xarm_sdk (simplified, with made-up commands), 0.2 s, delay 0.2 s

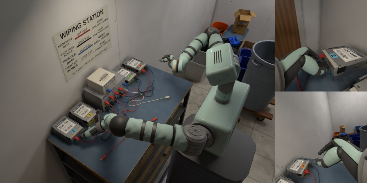R 480 -309 232, 86 -3 -51, -4 -100 0, 7, tips 13 25 104, 13 54 105, 5 36 62. L 637 330 46, 75 2 -66, 0 -100 -3, 7, tips 11 -26 104, 13 -54 105, 6 -37 53. Base. Camera -26 766 1132, 38 -59 -71, -84 -54 0
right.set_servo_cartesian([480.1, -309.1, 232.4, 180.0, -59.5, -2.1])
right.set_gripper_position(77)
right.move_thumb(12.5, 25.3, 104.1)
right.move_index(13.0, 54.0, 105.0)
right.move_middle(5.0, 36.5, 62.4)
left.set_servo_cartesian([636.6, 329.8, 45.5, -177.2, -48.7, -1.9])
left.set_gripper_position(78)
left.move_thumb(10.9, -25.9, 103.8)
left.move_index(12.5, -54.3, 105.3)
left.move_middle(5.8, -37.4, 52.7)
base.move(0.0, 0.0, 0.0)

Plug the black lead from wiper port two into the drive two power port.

right.set_servo_cartesian([480.8, -309.1, 232.0, 180.0, -59.5, -2.1])
right.set_gripper_position(79)
right.move_thumb(12.4, 25.5, 104.0)
right.move_index(12.9, 54.0, 105.0)
right.move_middle(4.9, 36.5, 62.5)
left.set_servo_cartesian([640.0, 329.4, 45.8, -181.0, -48.6, 3.0])
left.set_gripper_position(0)
left.move_thumb(16.3, -48.1, 94.9)
left.move_index(16.5, -33.3, 97.3)
left.move_middle(5.7, -37.5, 52.8)
base.move(0.0, -0.1, 0.0)
